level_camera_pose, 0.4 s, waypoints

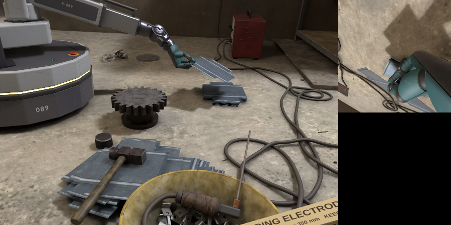R 120 357 1294, 94 4 -35, -5 100 -3, 0, tips 15 41 122, 21 52 120, 2 54 122, -13 54 119, -27 50 106. Camera 558, 1 43 90, 100 -2 0
R530589573594504465495600497000t500500500i500500500m500500500r500500500l500500500

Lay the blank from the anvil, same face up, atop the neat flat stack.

R547595579600506496493599492000t508539473i499481491m502489494r501495498
